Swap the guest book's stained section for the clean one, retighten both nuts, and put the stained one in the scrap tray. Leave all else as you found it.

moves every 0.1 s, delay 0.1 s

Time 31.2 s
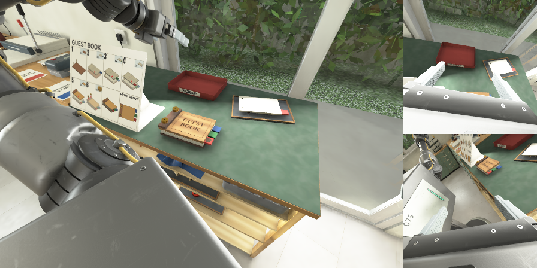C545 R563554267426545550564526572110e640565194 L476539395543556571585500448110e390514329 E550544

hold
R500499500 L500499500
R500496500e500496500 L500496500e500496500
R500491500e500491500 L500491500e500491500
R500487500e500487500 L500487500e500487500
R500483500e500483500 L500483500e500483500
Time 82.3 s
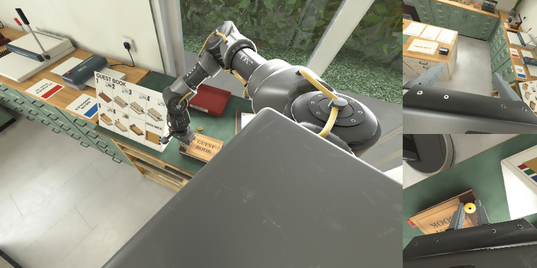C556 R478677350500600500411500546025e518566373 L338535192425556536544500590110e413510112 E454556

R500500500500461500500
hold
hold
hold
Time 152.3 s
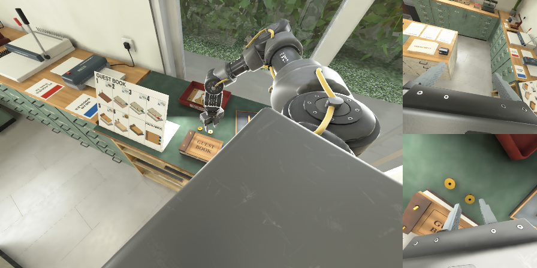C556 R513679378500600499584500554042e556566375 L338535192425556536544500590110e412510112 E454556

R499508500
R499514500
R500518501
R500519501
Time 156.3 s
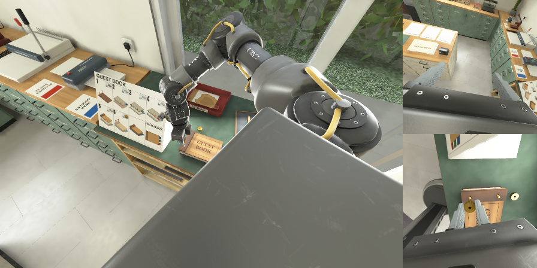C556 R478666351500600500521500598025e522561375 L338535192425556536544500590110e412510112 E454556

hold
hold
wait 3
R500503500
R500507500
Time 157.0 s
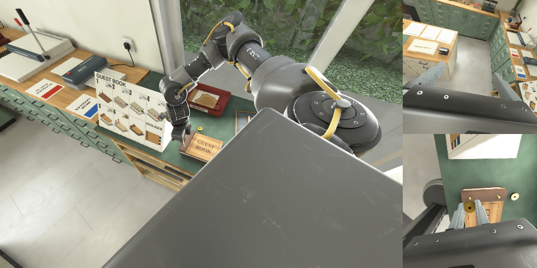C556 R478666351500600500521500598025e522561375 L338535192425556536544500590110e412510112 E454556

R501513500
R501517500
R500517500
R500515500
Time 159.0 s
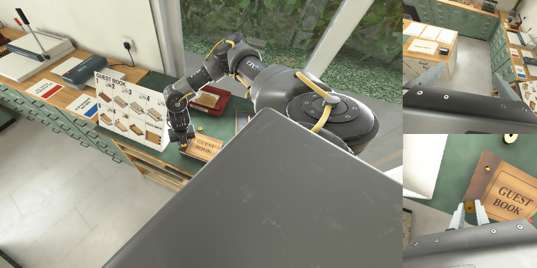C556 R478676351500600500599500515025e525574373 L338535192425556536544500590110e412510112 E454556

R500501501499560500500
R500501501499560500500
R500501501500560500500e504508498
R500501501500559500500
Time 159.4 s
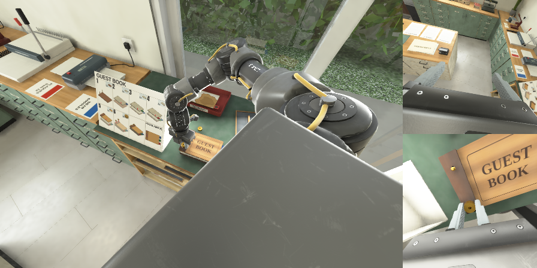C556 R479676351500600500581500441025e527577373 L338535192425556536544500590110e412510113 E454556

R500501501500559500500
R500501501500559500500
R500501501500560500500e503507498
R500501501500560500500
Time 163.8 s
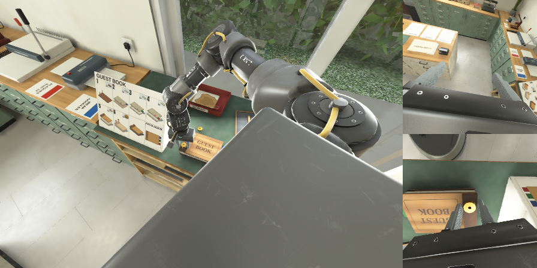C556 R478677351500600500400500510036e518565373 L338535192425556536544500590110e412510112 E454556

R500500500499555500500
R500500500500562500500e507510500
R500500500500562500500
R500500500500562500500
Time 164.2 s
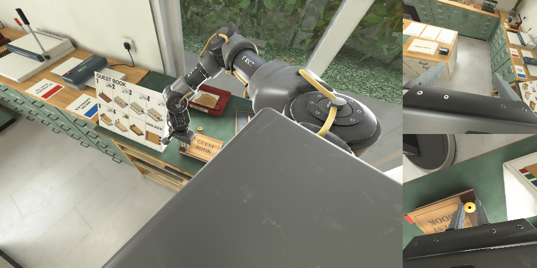C556 R478676351500600500418500557025e520568373 L338535192425556536544500590110e412510112 E454556

R500500500500562500500e507508500
R500500500500563500500
R500500501500562500500
R500500501500562500500
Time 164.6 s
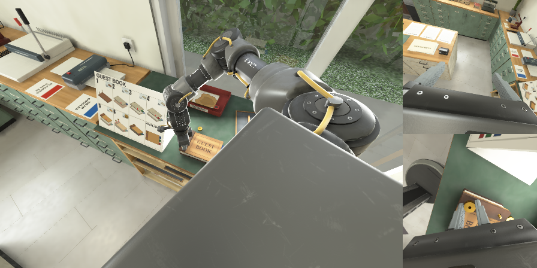C556 R479676351500600500485500599025e523571373 L338535192425556536544500590110e412510112 E454556

R500500501500562500500
R500500500500563500500
R500500500500562500500e504506499
R500500500500562500500
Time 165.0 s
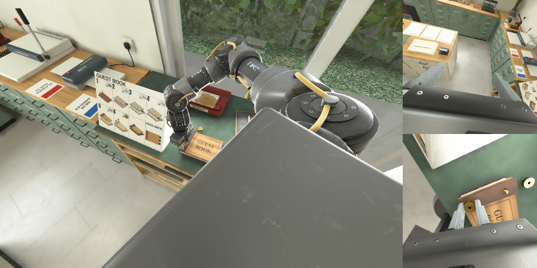C556 R479676351500600500562500578025e526575373 L338535192425556536544500590110e412510112 E454556

R500500500500561500500
R500500500500562500500
R500500501500562500500
R500500501500562500500
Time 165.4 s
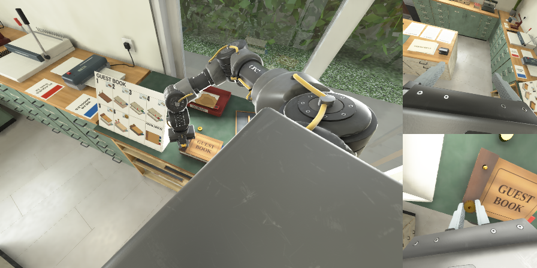C556 R479676351500600500600500508025e528578372 L338535192425556536544500590110e412510112 E454556

R501500501500562500500e503507498
R501500500500562500500
R501500500500562500500
R501500500500562500500
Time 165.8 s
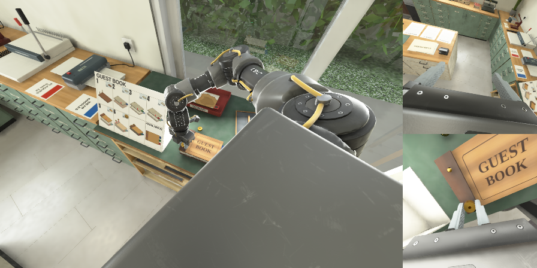C556 R478676351500600500574500433025e529581372 L338535192425556536544500590110e413510112 E454556

R501500500500562500500e503507498
R501500500499562500500e499499500
R501500500499562500500
R501500499500562500500e501501500
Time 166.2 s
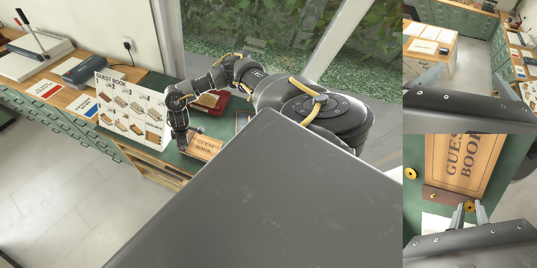C556 R478676351500600500501500400025e530584371 L338535192425556536544500590110e412510112 E454556

R501500499499562500500
R501500499499559500500
R501500499500539500500
R501500499500518500500
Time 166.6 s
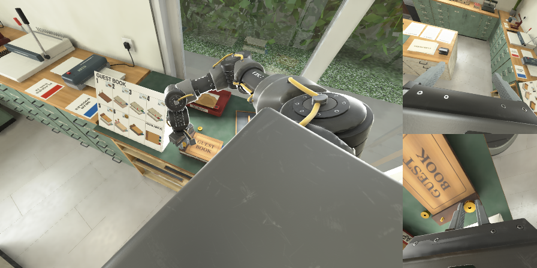C556 R479676351500600500429500430025e531585370 L338535192425556536544500590110e413510112 E454556

hold
hold
hold
R501500499499494500515
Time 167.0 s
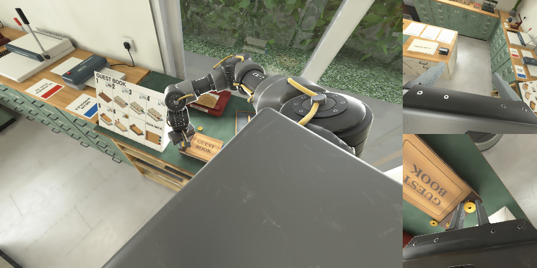C556 R479676351500600500419500442025e531586370 L338535192425556536544500590110e413510112 E454556

R501500499499485500510
R501500499500467500500
R500500500500452500500e496491503
R499500500500442500500
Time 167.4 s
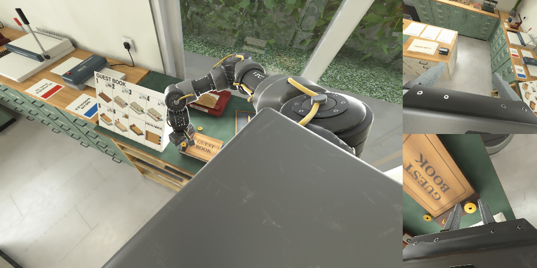C556 R479676351500600500437500422035e531585370 L338535192425556536544500590110e412510112 E454556

R499500500500439500500
R500500499500439500500
R500499500500439500500
R500499500500439500500e496490503
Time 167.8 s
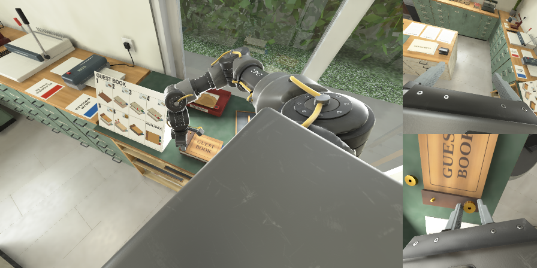C556 R479676351500600500512500401035e530582371 L338535192425556536544500590110e413510112 E454556

R500500500500439500500
R500500500500439500500
R500500500499440500500e496491502
R500500500499439500500
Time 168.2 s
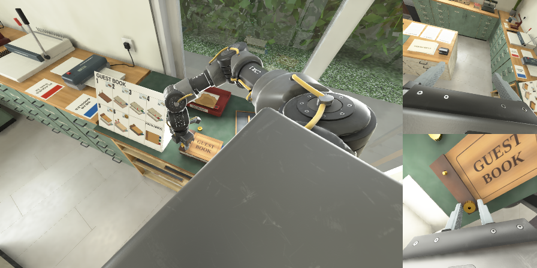C556 R478676351500600500580500440035e528579372 L338535192425556536544500590110e412510112 E454556

R500500500500440501500
R500500500500439501500e495490502
R500500500500439500500
R500500500500439500500
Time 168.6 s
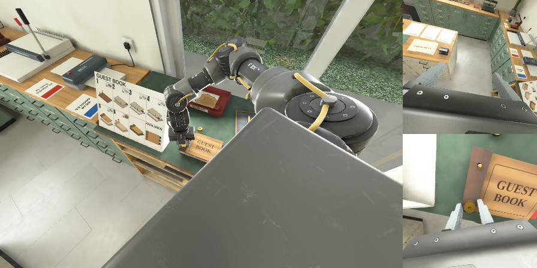C556 R479677351500600500599500515035e526576373 L338535192425556536544500590110e412510112 E454556

R500500500500439500500
R501499500500439501500
R500499500500440501500e493489501
R501500500500440500500
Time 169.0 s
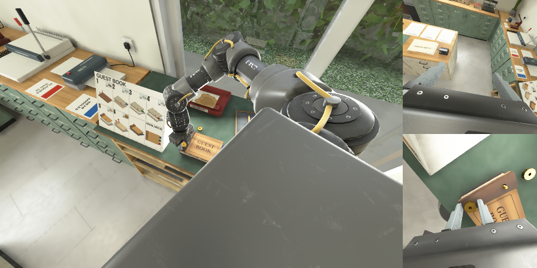C556 R479677351500600500557500582035e524573373 L338535192425556536544500590110e412510112 E454556

R500500500500439500500
R500500500500439500500
R500500500500440500500
R500500500500440500500
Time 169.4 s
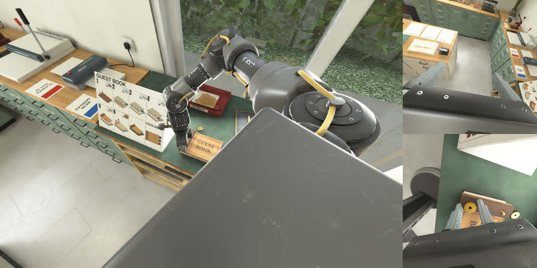C556 R478677351500600500481500598035e521569373 L338535192425556536544500590110e412510112 E454556

R500500500500440500500e497497500
R500499500500439500500
R501500500500439500500
R500500500499439500500
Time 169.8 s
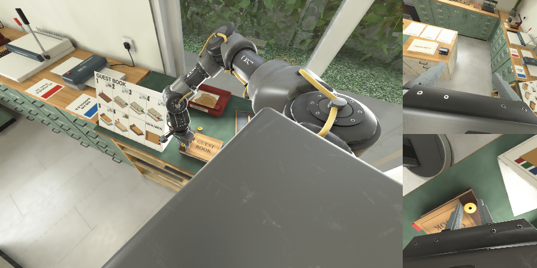C556 R478676351500600500416500554035e519567373 L338535192425556536544500590110e412510112 E454556

R500500500499447500465
R500500500500484500500
R500500500500527500500
R501500500500554500500e508507501
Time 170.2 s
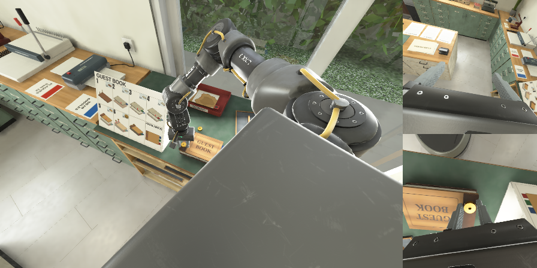C556 R479676351500600500401500512026e517565373 L338535192425556536544500590110e413510112 E454556

R501500500500561500500
R501500500500562500500
R501500500500563500500
R501500500500563500500
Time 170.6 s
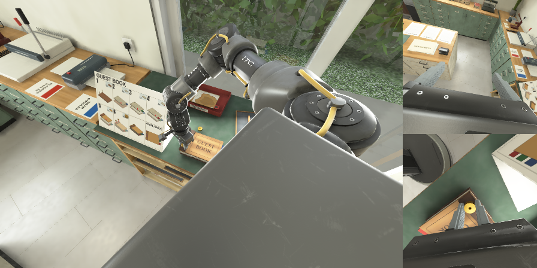C556 R479676351500600500438500579025e520568373 L338535192425556536544500590110e413510112 E454556

R501500500500563500500e505508499
R501500500500562500500
R501500500500562500500
R501500499500562500500
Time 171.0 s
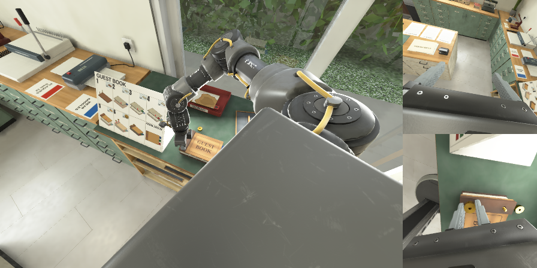C556 R478677351500600500516500599025e523572373 L338535192425556536544500590110e412510112 E454556

R501500499500561500500
R501500499500562499500
R501500499500562499500e504508499
R501500499500562500500
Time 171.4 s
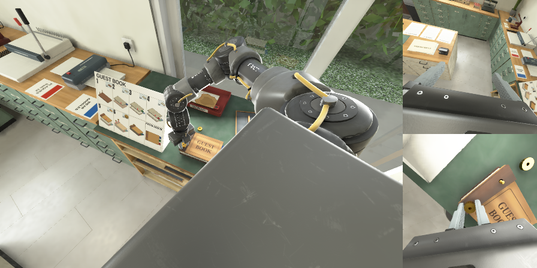C556 R478677351500600500583500556025e526576373 L338535192425556536544500590110e412510112 E454556

R501500499500562500500
R501500499500562500500
R500500499499562500500e504507498
R500500499499562500500
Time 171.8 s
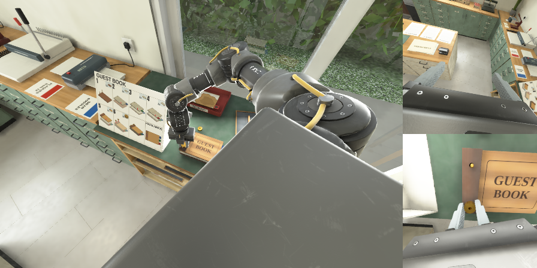C556 R479676351500600500598500478025e528579372 L338535192425556536544500590110e413510112 E454556

R500500499500562500500
R500500499500562500500
R500500499500562500500
R500500499500563500500e503507498
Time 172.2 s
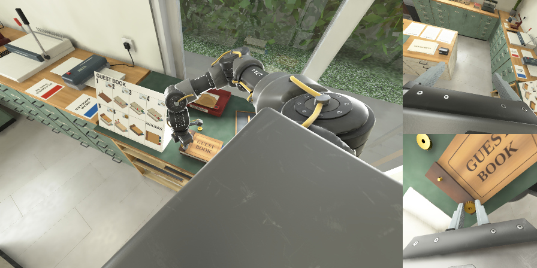C556 R479677351500600500551500414025e530582371 L338535192425556536544500590110e412510112 E454556

R500500500500562500500
R499500500500562500500e499500500
R499500500500562500500e499498501
R499500500500563500500
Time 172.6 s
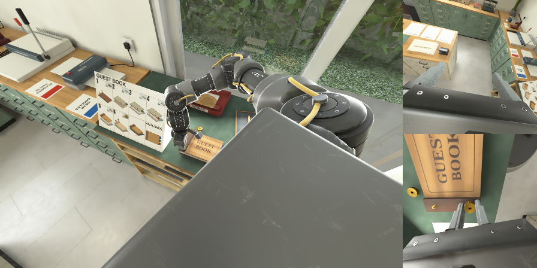C556 R479677351500600500472500404025e530585371 L338535192425556536544500590110e412510112 E454556

R499500500500559500500
R500500500500540500500
R500500501500518500500
hold
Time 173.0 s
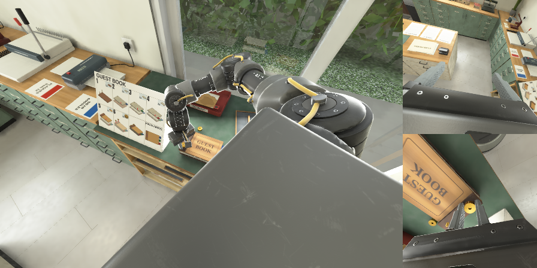C556 R479677350500600500420500441025e531586370 L338535192425556536544500590110e412510112 E454556

hold
hold
R500500501500494500514
R500500501500485500510
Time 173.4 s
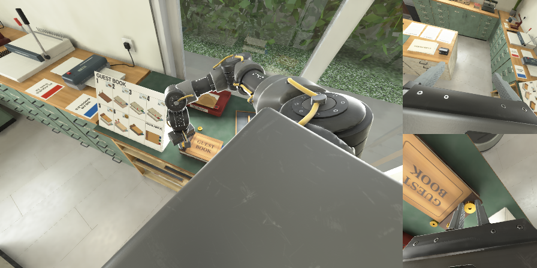C556 R479677351500600500419500442025e531586370 L338535192425556536544500590110e412510112 E454556

R500500501500467500500e498493502
R500500500500451500500
R500500500500441500500
R500500499500440500500
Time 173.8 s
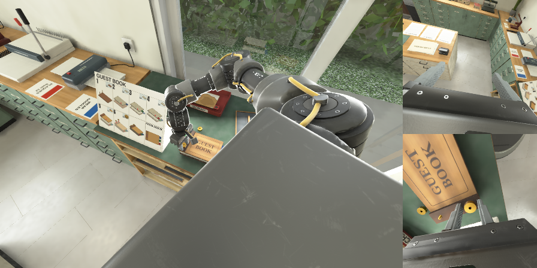C556 R479677351500600500454500411035e530584371 L338535192425556536544500590110e412510112 E454556

R500500500500440500500e496491503
R500499500499439500500
R500499500499439500500
R500500500500439500500
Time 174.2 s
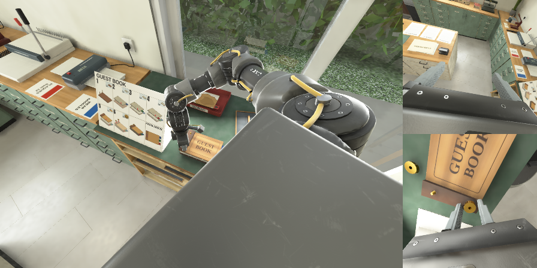C556 R479677351500600500532499405035e529581372 L338535192425556536544500590110e412510112 E454556

R500500500500440501500e495491502
R500500500500440500500
R500499500500439500500
R500500500500439500500
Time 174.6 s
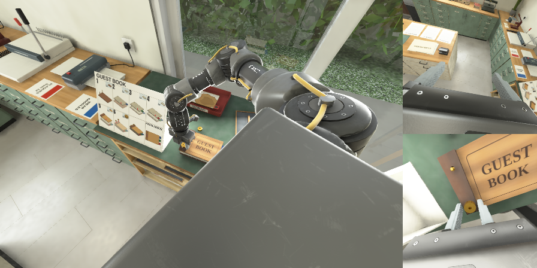C556 R479677351500600500590499456035e527578372 L338535192425556536544500590110e412510112 E454556

R500500500500439501500e495490502
R500500500500439501500
R500500500500439500500
R500500500500439500500
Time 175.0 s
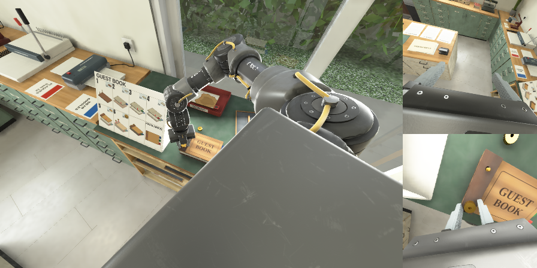C556 R478677351500600500594500534035e525574373 L338535192425556536544500590110e412510112 E454556

R500500500500439500500e493490501
R501500500500438500500
R500499500500439500500
R500500499500439500500
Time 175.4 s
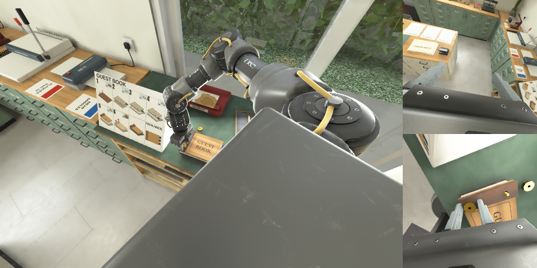C556 R479677351500600500540500592035e522571373 L338535192425556536544500590110e412510112 E454556

R500499500500439500500e492487501
R500500500499439500500
R500500500500439500500e499495501
R500500500500439500500
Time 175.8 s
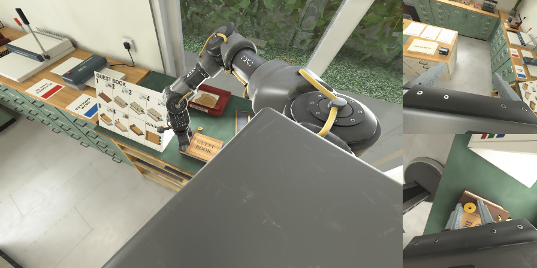C556 R478677351500600500462500592035e519567373 L338535192425556536544500590110e412510112 E454556

R501500500500439500500e502502500
R500500500500439500500
R501500500499439500500
R500500500500447500465
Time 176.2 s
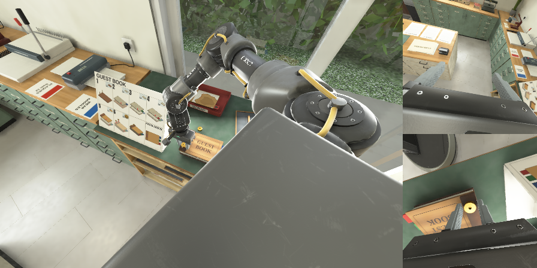C556 R478677351500600500407500537035e519567373 L338535192425556536544500590110e412510112 E454556

R500500500500484500500
R500500500500526500500
R500500500500554500500
R500500500500561500500
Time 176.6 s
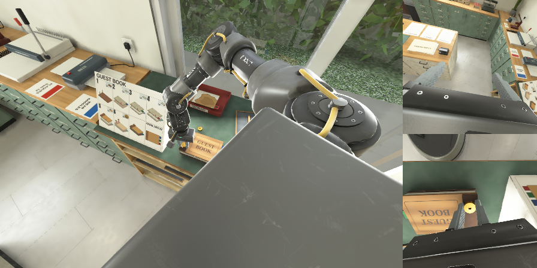C556 R479677351500600500404500529025e519566373 L338535192425556536544500590110e412510112 E454556

R500500500500563500500
R501500500500563500500
R501500500500562500500
R501500500500562500500
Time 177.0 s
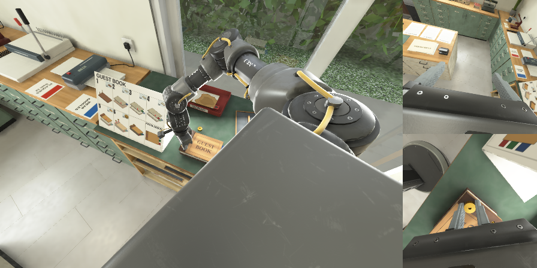C556 R479677351500600500456500590025e522571373 L338535192425556536544500590110e412510112 E454556

R501500500500562500500
R501500500500562500500e505507499
R501500500500562500500
R501500500500562500500
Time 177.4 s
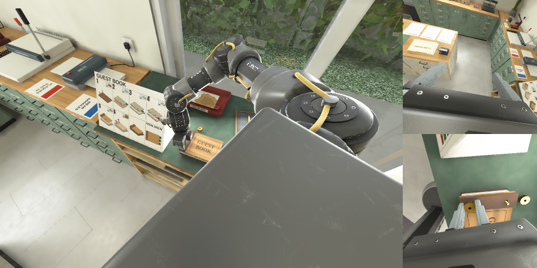C556 R478677351500600500536500593025e525575373 L338535192425556536544500590110e412510112 E454556

R501500500500562500500
R501500500500562500500
R500500499500561500500
R500500499500561500500e503506499
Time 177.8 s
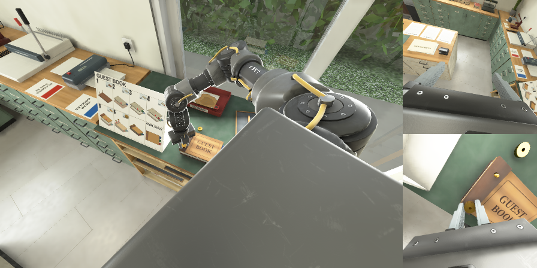C556 R479677351500600500593500538025e528578372 L338535192425556536544500590110e412510112 E454556

R500500499500562500500
R500500499500562500500
R500500499500562500500
R500500499500562500500
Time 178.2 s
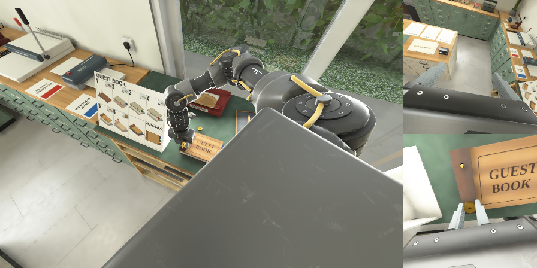C556 R479677351500600500591500459025e529581371 L338535192425556536544500590110e412510112 E454556

R500500500500562500500
R500500500500562500500e503506498
R500500500500562500500e499499500
R500500500500559500500
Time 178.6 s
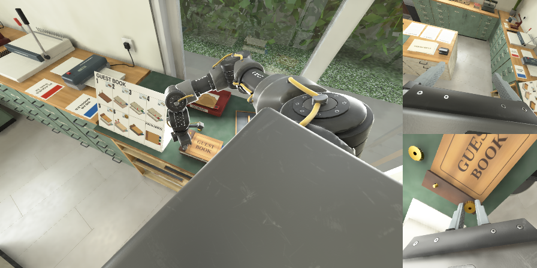C556 R479677351500600500533500405025e531585371 L338535192425556536544500590110e412510112 E454556

R500500500500540500500e499498501
R500500500500520500500
hold
hold
